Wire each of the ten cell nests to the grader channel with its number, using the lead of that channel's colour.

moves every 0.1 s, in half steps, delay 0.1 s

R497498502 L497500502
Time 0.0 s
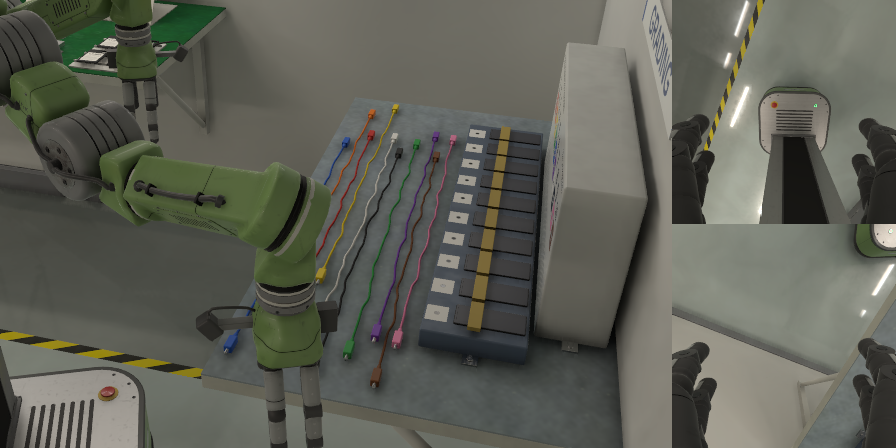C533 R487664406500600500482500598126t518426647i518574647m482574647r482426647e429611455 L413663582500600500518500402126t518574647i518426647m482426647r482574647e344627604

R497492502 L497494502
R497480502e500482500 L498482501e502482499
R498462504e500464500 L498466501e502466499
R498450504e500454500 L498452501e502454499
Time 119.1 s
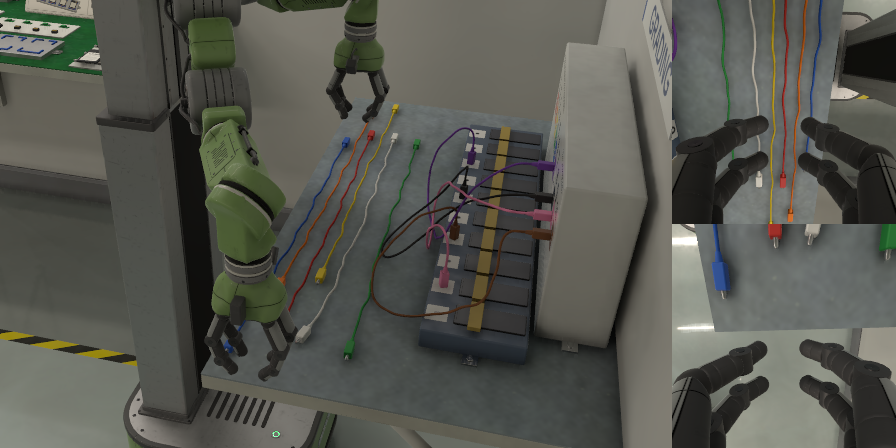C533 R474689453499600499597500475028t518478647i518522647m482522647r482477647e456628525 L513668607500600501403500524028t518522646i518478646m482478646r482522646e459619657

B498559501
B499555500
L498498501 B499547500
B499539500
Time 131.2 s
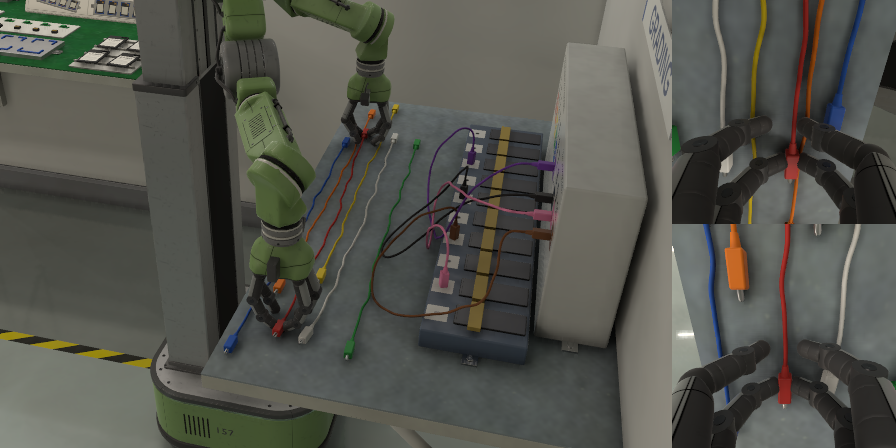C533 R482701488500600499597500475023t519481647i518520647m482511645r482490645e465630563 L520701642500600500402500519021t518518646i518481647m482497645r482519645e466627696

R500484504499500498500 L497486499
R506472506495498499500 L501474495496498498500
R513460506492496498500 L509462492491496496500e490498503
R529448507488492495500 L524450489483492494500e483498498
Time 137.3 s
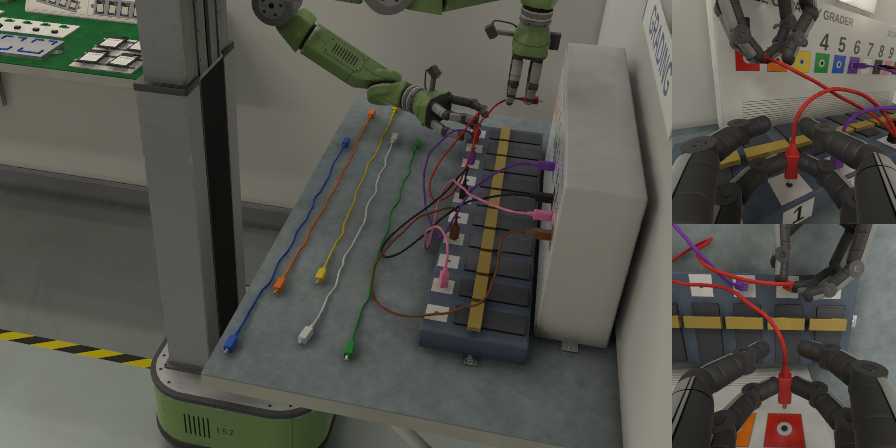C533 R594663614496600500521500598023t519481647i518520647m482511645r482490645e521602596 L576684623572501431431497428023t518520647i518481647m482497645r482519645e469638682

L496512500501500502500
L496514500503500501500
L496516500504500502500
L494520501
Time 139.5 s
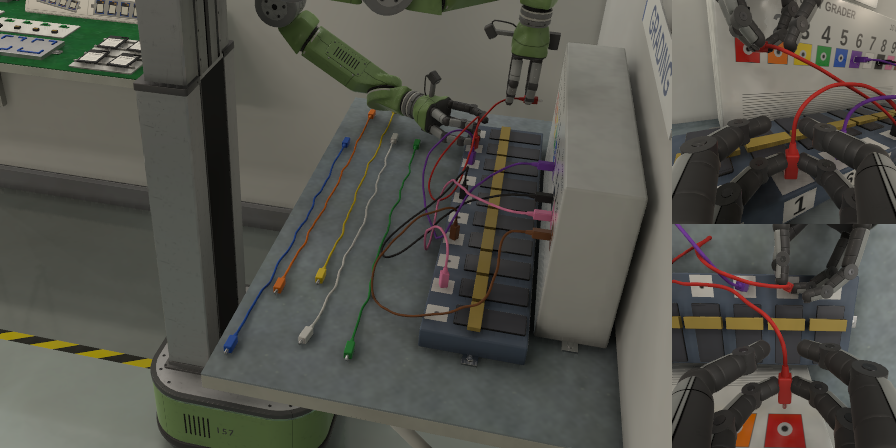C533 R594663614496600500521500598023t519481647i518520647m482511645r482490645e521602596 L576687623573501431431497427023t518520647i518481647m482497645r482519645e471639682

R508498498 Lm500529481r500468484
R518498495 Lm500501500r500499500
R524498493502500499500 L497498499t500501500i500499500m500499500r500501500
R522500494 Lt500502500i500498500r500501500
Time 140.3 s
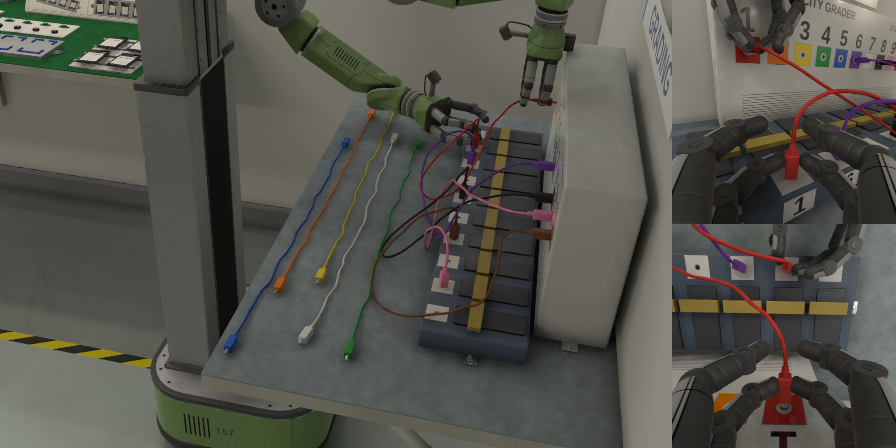C533 R601663613496600501521500598023t519481647i518520647m482511645r482490645e527598596 L576687623573501431431497427030t518524647i518477647m482494645r482522646e471639682

R511496496 Lt500499500i500501500r500500499
R515496494 Lm500495500r500498500
R519496494 Lm500492500
R521496493 Lm500488501
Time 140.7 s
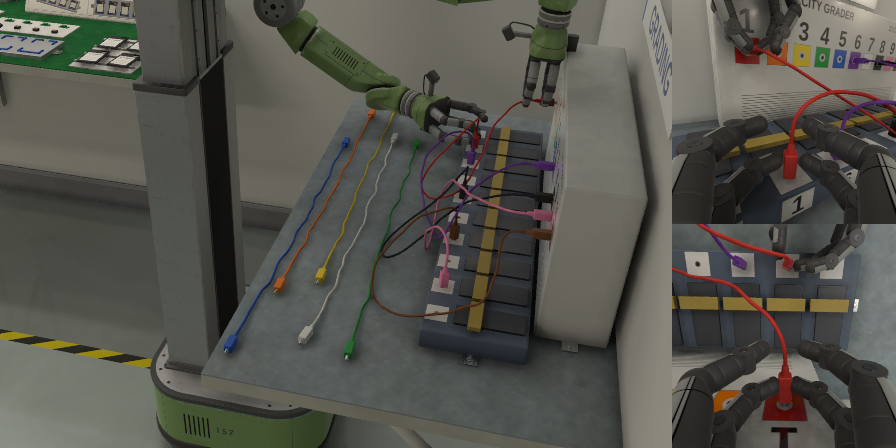C533 R602663612496600501520500598023t519481647i518520647m482511645r482490645e530596596 L575686623573501431431497427029t518523647i518478647m482491645r482522646e471639682

Lt500499500m500490501
R516498496 Lm500493501
hold
R510500497 Lm500498500
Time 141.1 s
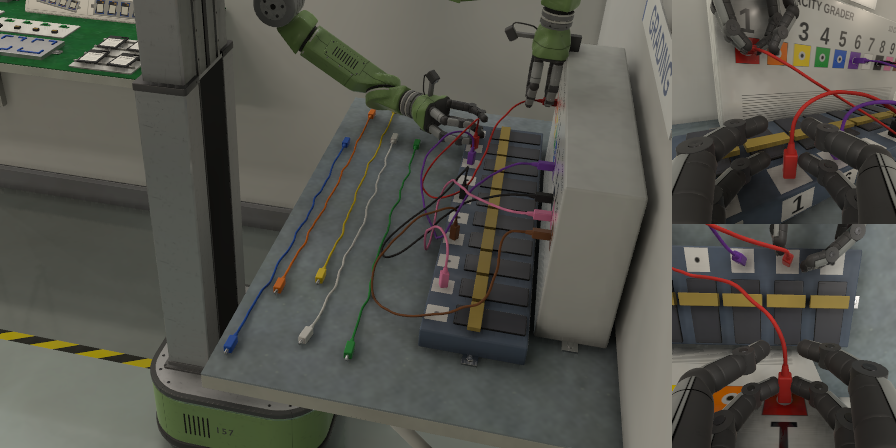C533 R603663612496600501521500598023t519481647i518520647m482511645r482490645e531594596 L575686623573501431431497427028t518522647i518478647m482480646r482522646e471639681

R503498498
R496498500
R496498500
hold
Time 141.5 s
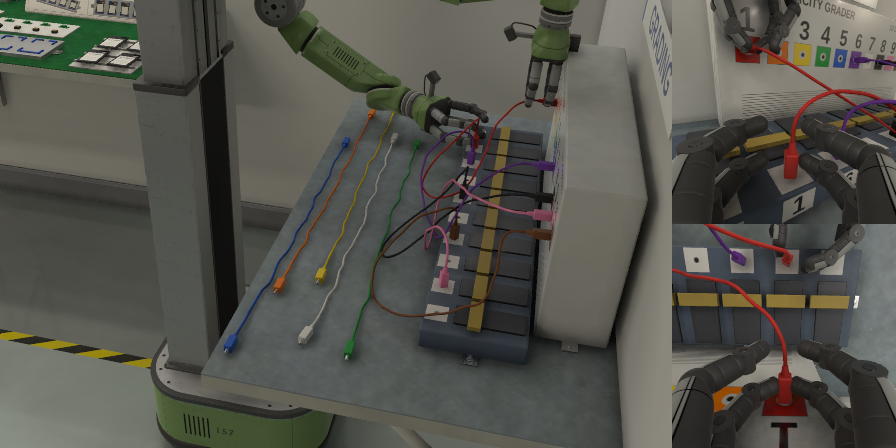C533 R603663612496600501521500598023t519481647i518520647m482511645r482490645e530595596 L576687623573501431431497427028t518522647i518478647m482478646r482522646e471639681

hold
hold
hold
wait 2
L496498498
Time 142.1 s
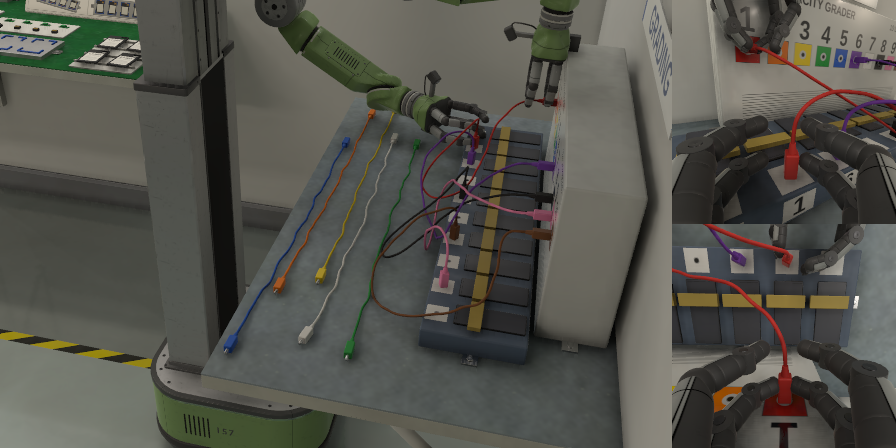C533 R603663612496600501521500598023t519481647i518520647m482511645r482490645e529596596 L576687623573501431431497427028t518522647i518478647m482478646r482522646e471639682

R496498500
hold
hold
Rm500469482r500530482 L493496504
Rm500499500r500501500 L487494510
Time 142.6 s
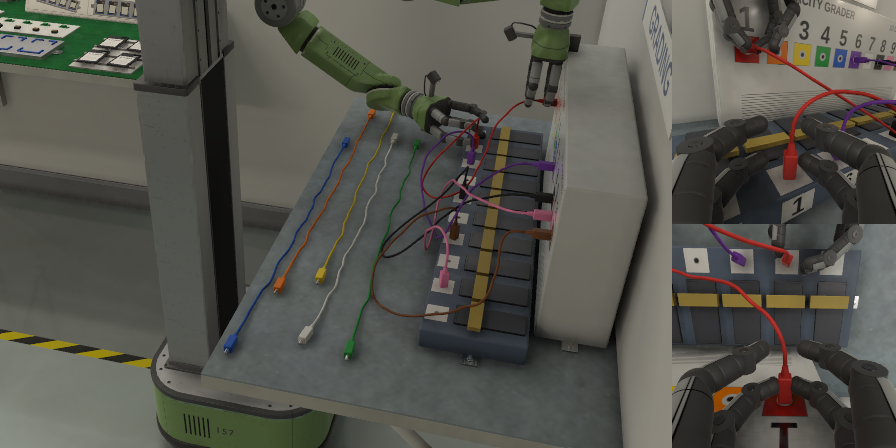C533 R603663612496600501521500598023t519481647i518520647m482511645r482490645e529596596 L576687623573501431431497427028t518522647i518478647m482478646r482522646e471639682

Rt500499500i500501500m500501500r500499500 L475492521
R496498500t500498500i500502500m500501500 L463488532
R495492499t500497500i500503500m500501499r500500499 L458482535502502499500
R492484498t500496500i500504500m500502500r500499500 L460476530502504496500
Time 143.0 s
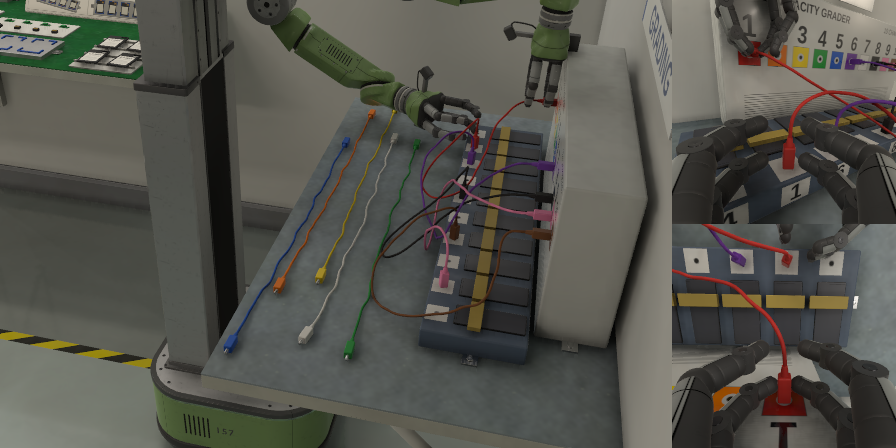C533 R603663612496600501521500598025t519480647i518520647m482513646r482487646e529596596 L571685627573502431431497427028t518522647i518478647m482478646r482522646e465637682

R486476492500502504500t500498500i500502500m500503500r500498500 L470472517506514494500
R480472481499504510500i500499500m500502500r500498500 L480470502509522495500
R470476460499510510500t500501500i500499500m500505500r500494500 L492470493514528497500
R459484436499516505500m500505501r500494501 L494470490520530498500
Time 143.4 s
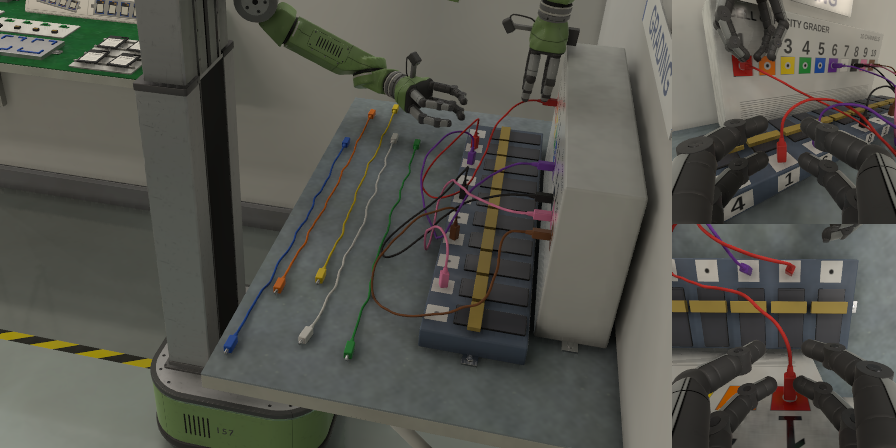C533 R600659611493600501522501598030t519477647i518523647m482516646r482485646e529594595 L564680631566503425425502434028t518522647i518478647m482478646r482522646e459635678

R447494411498520501500r500495501e447544454 L495468487522530499500
R438500395500524496500e432552449 L492466486524530498500e516500496
R435504390500528496500m500502500r500498500 L490468487529528498500e517504497
R435504390499530498500 L490476490531526501500e515504503
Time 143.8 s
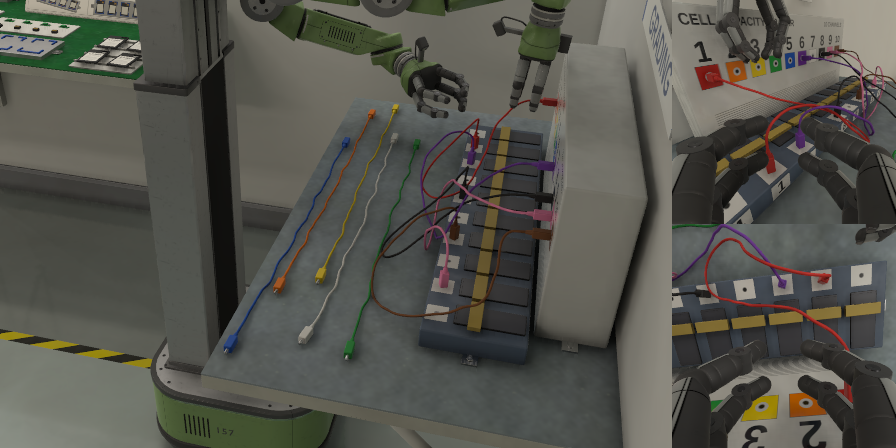C533 R591657594493600502536501593029t519478647i518522647m482521647r482479647e518602587 L563674628548515414412512453028t518522647i518478647m482478646r482522646e461634676

R438504390497530499500 L488486495531524503500
R438508390498532501500 L486496499533522506500
R438506390498532501500 L480506502535520510500
R438504390498534501500 L478512506535518510500
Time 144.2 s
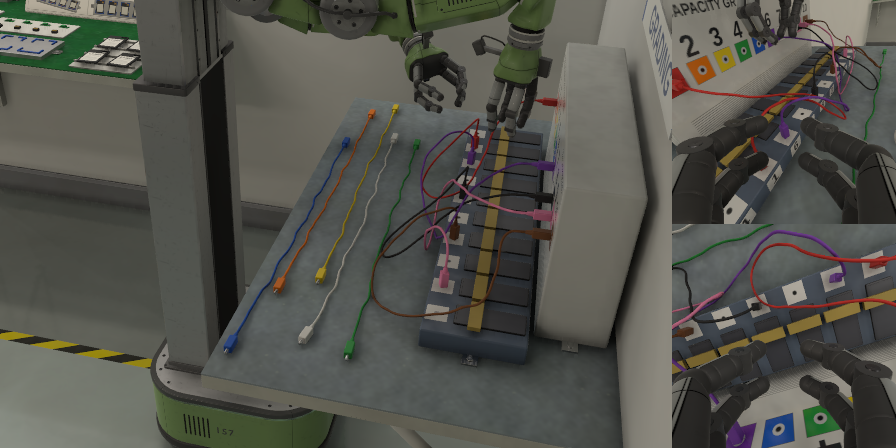C533 R578658570495600502556501583029t519478647i518522647m482522647r482478647e505607577 L560671627532537413405518473028t518522647i518478647m482478646r482522646e464635677

R438504390498534501500 L476516507535516510500
R438504390496536498500e460516470 L476516507536516511500
R437504393495536496500e459522473 L480516505536516511500
R438504395494536494500 L484516504537514509500
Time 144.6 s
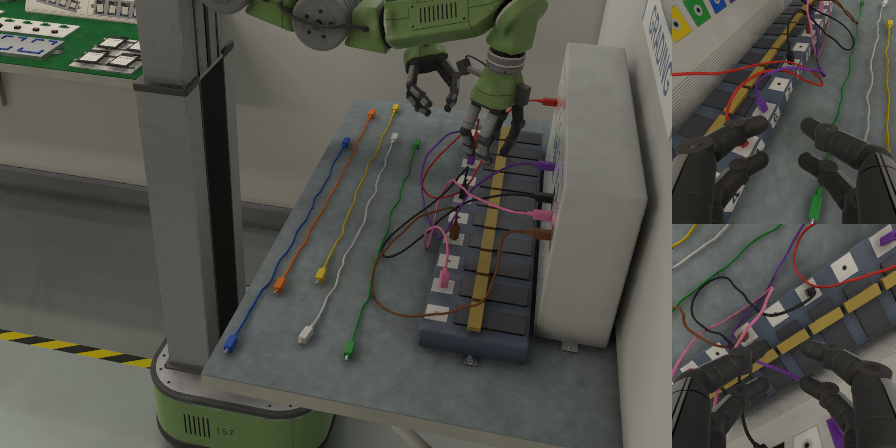C533 R565659546497600503575501566029t519478647i518522647m482522647r482478647e495610570 L555675628518561423402515490028t518522647i518478647m482478646r482522646e467634679

R440504394493536492500 L486516503539514508500
R438506395492536491500 L488518502538514506500
R437508398491536489500 L487518501538514506500
R437510402489534488500 L487518501538512506500
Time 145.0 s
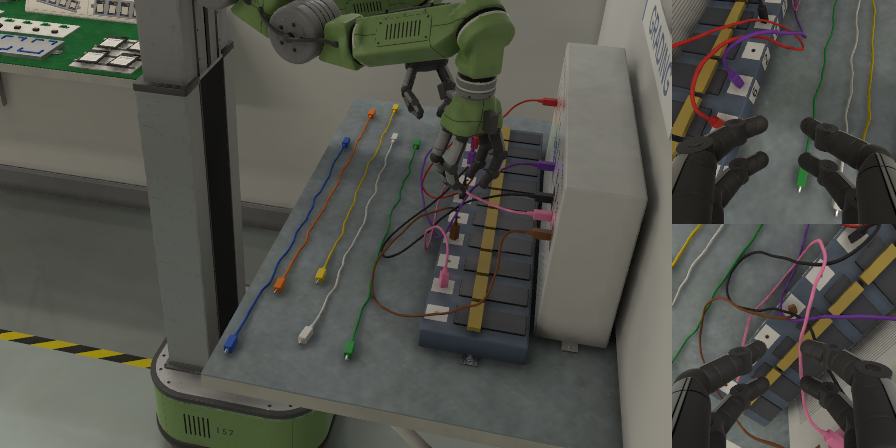C533 R552660523503600499590497543029t519478647i518522647m482522647r482478647e487613565 L552680630506581442401510504028t518522647i518478647m482478646r482522646e472633680

R436516412489532493500 L489518501539510503500
R437524425492530493500 L489518501538510502500
R439536441495526496500 L487518501538512502500
R437544451497524499500 L487520501538510499500
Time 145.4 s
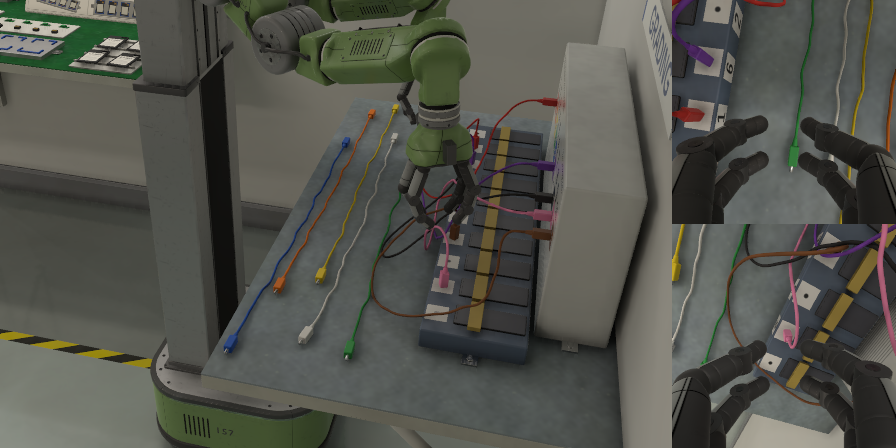C533 R539664503509599492598493520029t519478647i518522647m482522647r482478647e481617562 L549684630500594467401504514028t518522647i518478647m482478646r482522646e478633680

R438546455498524501500 L488520502536508498500
R439548457499524503500 L491514500530508497500
R439548457502524503500 L491510500521506497500
R439548457505524504500 L494506501515504498500
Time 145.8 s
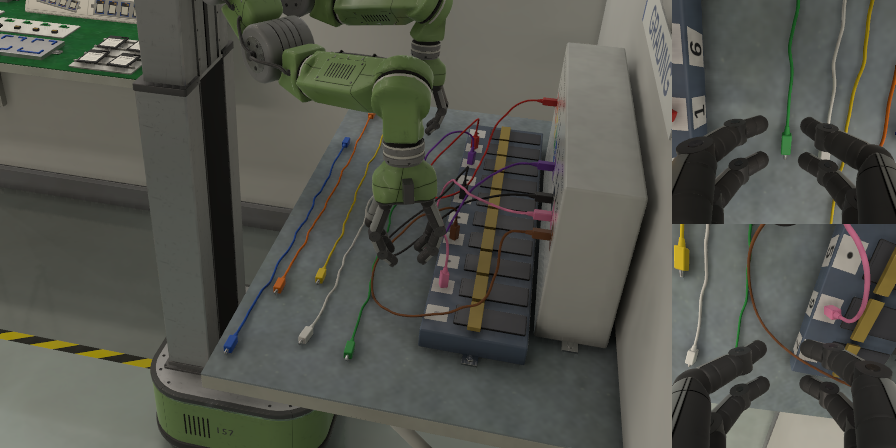C533 R526674492507599490600493503029t519478647i518522647m482522647r482478647e476621560 L547689631499600493402501521028t518522647i518478647m482478646r482522646e484633678

R439546457507524505500 L497502502509502500500
R440546458507522505500 L498500501504502500500
R448538465507518505500 L498500501
R459530473507516505500
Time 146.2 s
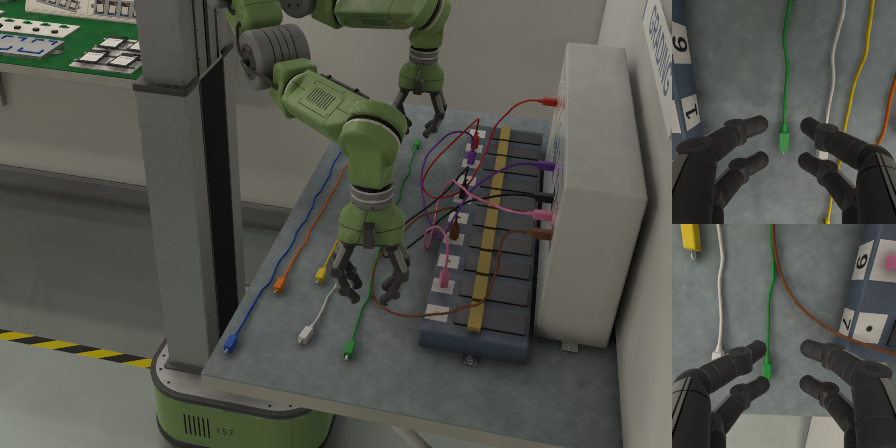C533 R513685482503600495599497485029t519478647i518522647m482522647r482478647e476621554 L546690631500600501403500523028t518522647i518478647m482478646r482522646e485632677

R474518483505510504500
R486508492503504501500
R493502499500502500500
hold
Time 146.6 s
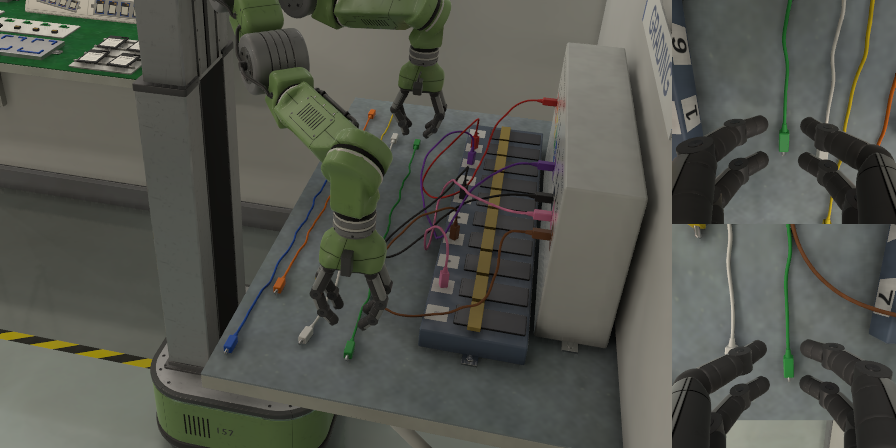C533 R507690478500600500597500477029t519478647i518522647m482522647r482478647e476620548 L546690631500600501403500524028t518522647i518478647m482478646r482522646e485632677

hold
hold
hold
hold
R501496502 L499500503
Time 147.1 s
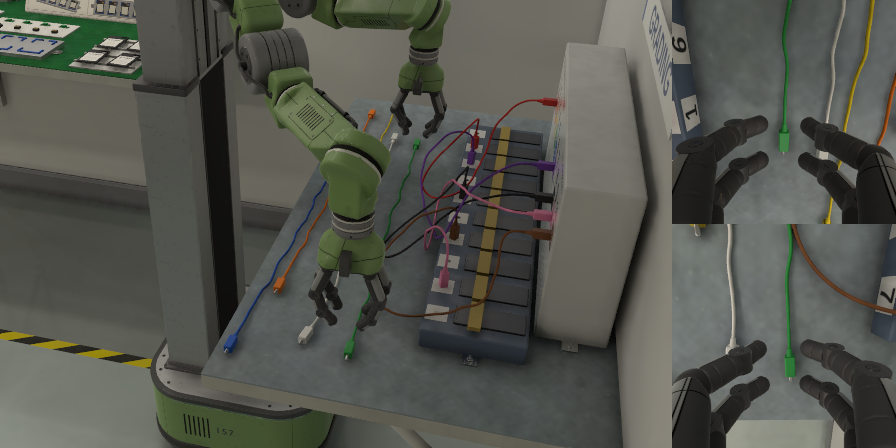C533 R507690478500600500597500476029t519478647i518522647m482522647r482478647e476620548 L546690631500600501403500524028t518522647i518478647m482478646r482522646e485632677

R502496503 L500500504
hold
hold
hold
R500510500 L497512502
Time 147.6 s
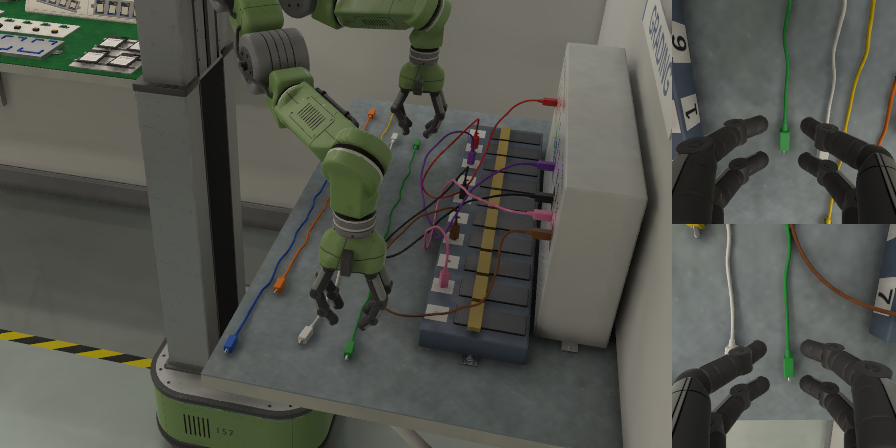C533 R507690478500600499597500477029t519478647i518522647m482522647r482478647e476620548 L546690631500600501403500524028t518522647i518478647m482478646r482522646e485632677

R502524499500498500500 L498526504
R503534501 L498536504499500498500
R502536499500498500500 L497540502
R502532499 L498534501
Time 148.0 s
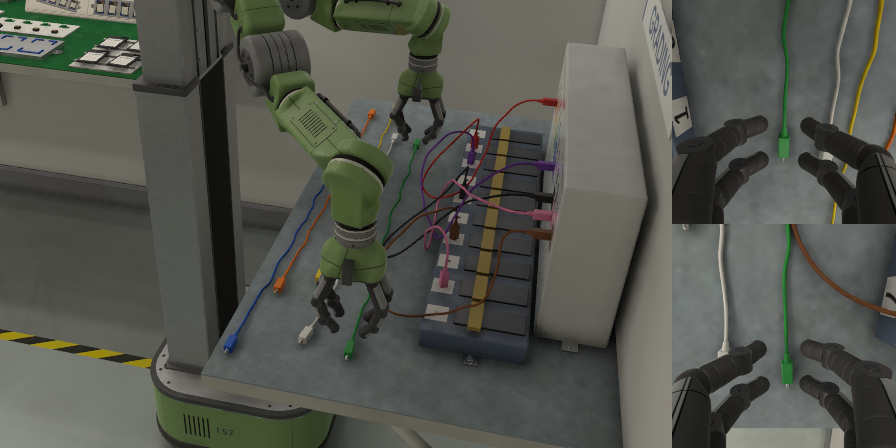C533 R508695477500600500597500477029t519478647i518522647m482522647r482478647e476621547 L546695632500600501403500523028t518522647i518478647m482478646r482522646e485633678

R500524500 L499526503
R499516503 L498520504
R499510503 L499512503
hold
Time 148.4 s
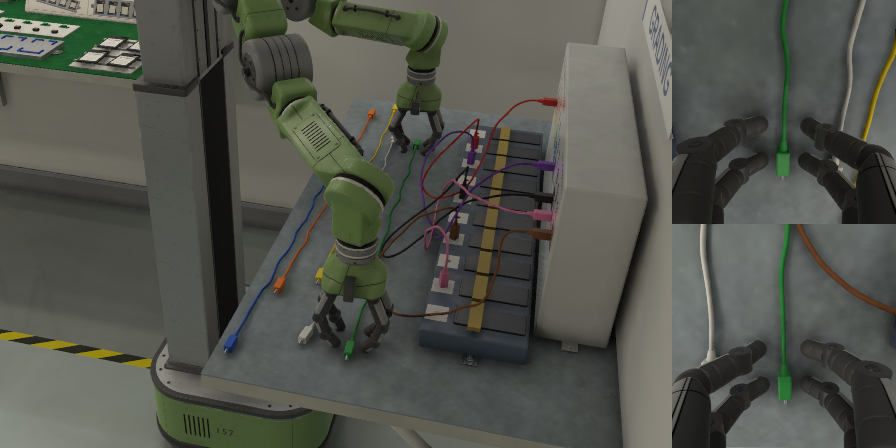C533 R508701477500600500598500478029t519478647i518522647m482522647r482478647e477622546 L546701632500600501403500523028t518522647i518478647m482478646r482522646e484634678

Lt501500500
hold
hold
Rt500506500i500495500m500495500r500505500 Lt500494500i500505500m500505500r500495500
hold
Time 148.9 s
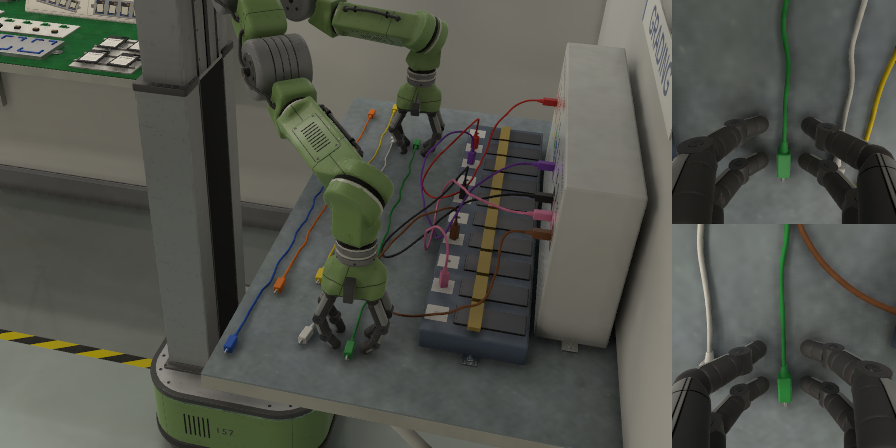C533 R508701477500600500598500478029t519478647i518522647m482522647r482478647e477622546 L546701632500600500403500524028t518522647i518479647m482478646r482522646e485634678

Ri500495500m500495500r500505500 Li500505500
Rt500507499i500495500m500495500r500505500 Lt500493499i500505500m500505500r500495500
Ri500495500m500495500r500505500 Lt500493499i500505500m500505500
Rt500506500i500495500m500495500r500505500 Li500505500m500505500r500495500
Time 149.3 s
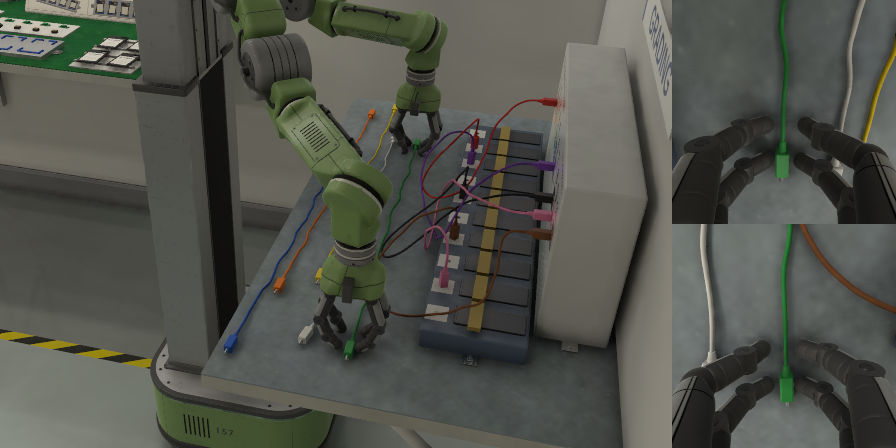C533 R508701477500600500598500478019t519483647i518517647m482516647r482484647e477622546 L546701632500600500403500524018t518518647i518484647m482483646r482516646e485634678

Rt500505500i500495500m500495500r500505500 Lt500494500i500505500m500505500r500495500
Rt500505500i500495500m500498500r500503500 Lt500495500i500505500m500505500r500499500
Rt500505500i500495500m500500499r500501500 Lt500495500i500505500m500500499r500499500
Rt500505500i500495500 Lt500495500i500505500m500500499
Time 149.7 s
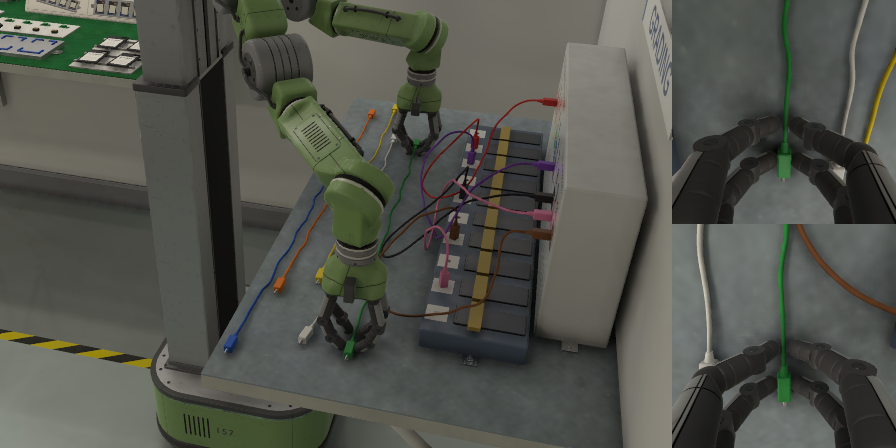C533 R508701477500600500598500478005t519490647i518511647m482513647r482486647e477622546 L546701631500600500403500523005t518510647i518490647m482488647r482514647e485634678

Rt500505500i500495500 Lt500495500i500505500
Rt500506500i500494500 Lt500494499i500506499
Rt500507499i500493499 L497504502t500493499i500507499
Rt500504498i500496498r500503499 Lt500497498i500504498r500497499
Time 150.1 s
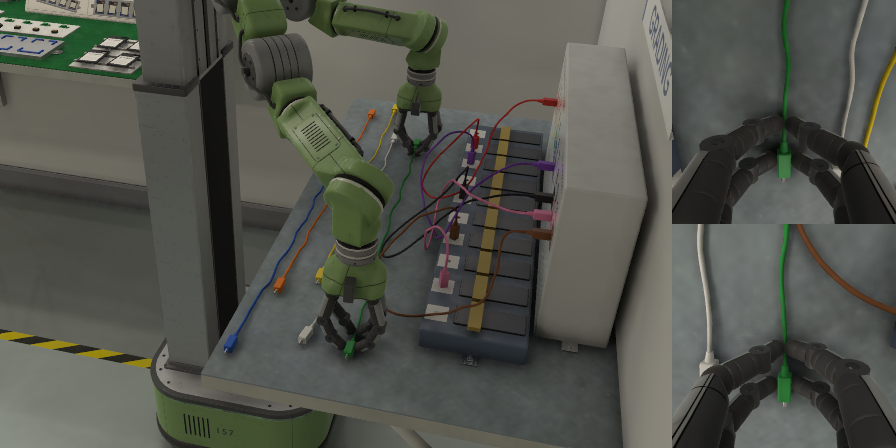C533 R508701477500600500598500478000t519494648i518509648m482514646r482486647e477622546 L546701631501600500403500524000t518508648i518492648m482487647r482514647e485634678

Rt500520489i500473485m500476489r500526487 Lt500481490i500527485m500523489r500475488
Rt500534476i500455465m500457471r500544469 Lt500467477i500545465m500542471r500456470
Rt500541465i500446447m500448454r500552453 Lt500458466i500554447m500551454r500448453
Rm500449455 Lr500449454
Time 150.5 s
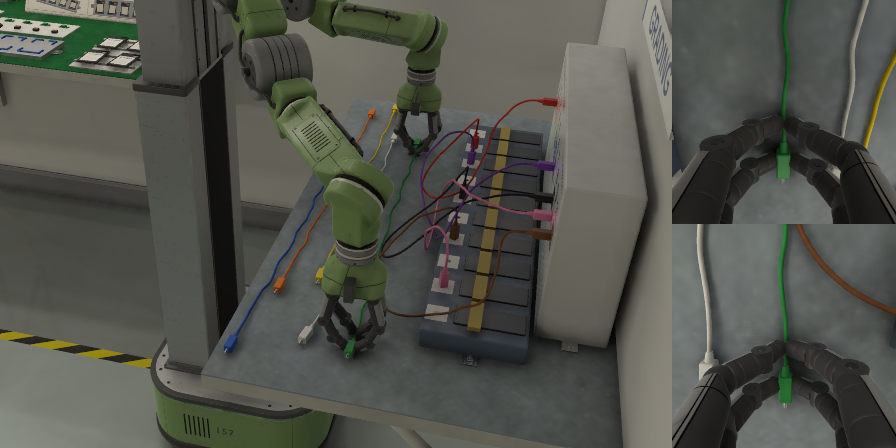C533 R509701477500600500598500478000t519496647i518509647m482512646r482490646e477622545 L546701631501600500403501523000t518507647i518492647m482489646r482511646e484634678

R496500505t500539467i500448449 L497500502t500462469i500549451r500450455
R495496503i500449451r500550454 L498496504m500550456
R497494502 L498494504
hold
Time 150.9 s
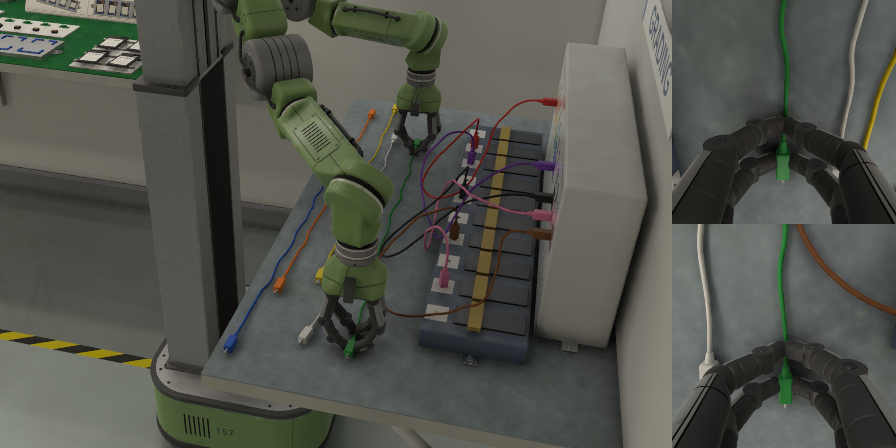C533 R508701477500600500598500478000t518496647i518506646m482512646r482490646e477622546 L546701632500600500403500523000t518504646i518496646m482489645r482510646e484634678

Li500550450
hold
hold
Lt500492493i500522485
Lt500516500i500488500
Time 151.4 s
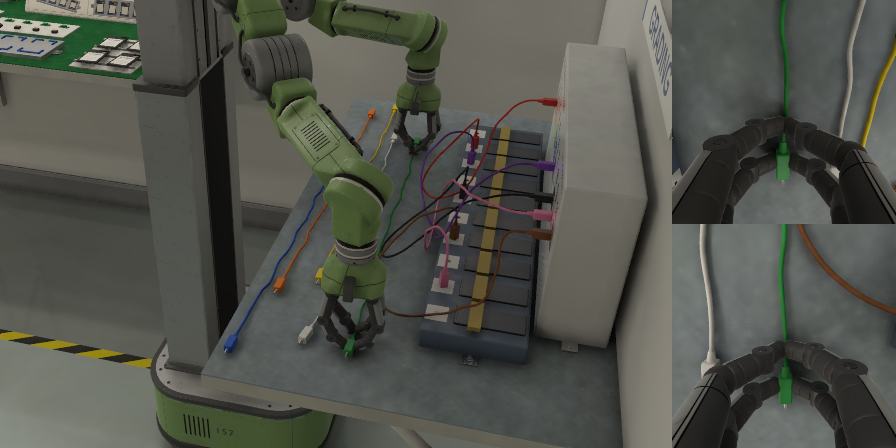C533 R508701477500600500598500478000t518496647i518506646m482512646r482490646e477622546 L546701632500600500403500523000t518504646i518495646m482489645r482510646e484634678

Lt500515501
Li500485502
hold
hold
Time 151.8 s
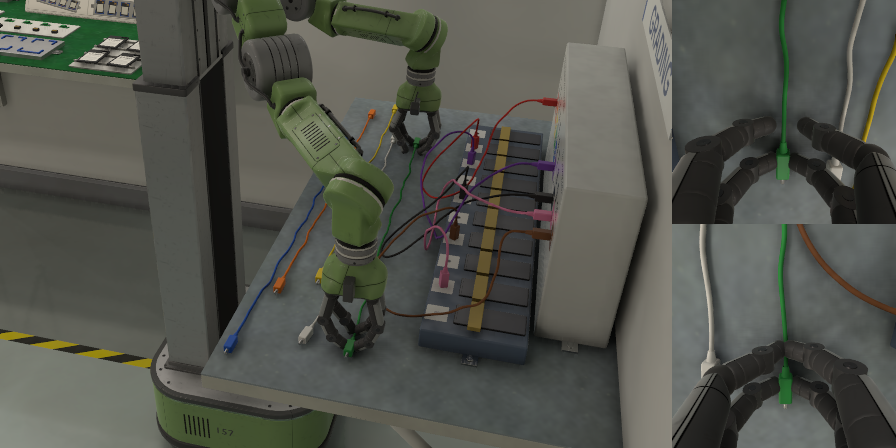C533 R508701477500600500598500478000t518496647i518506646m482512646r482490646e477622546 L546701632500600501403500524020t518519647i518484646m482489645r482510646e484634678

hold
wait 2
Rt500511491i500477486
Rt500484500i500513501
Ri500513501
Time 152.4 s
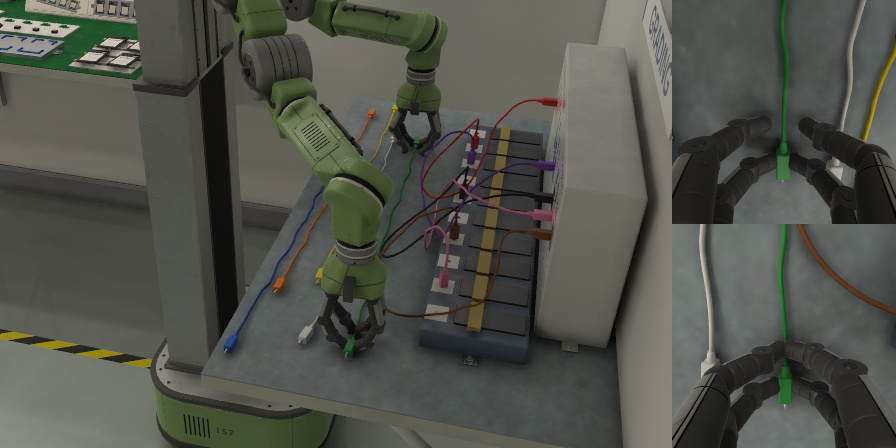C533 R508701477500600500598500478000t518495647i518506646m482512646r482490646e477622546 L546701632500600501403500524023t518520647i518481646m482489645r482510646e484634678

Ri500515502
Ri500508501
hold
hold
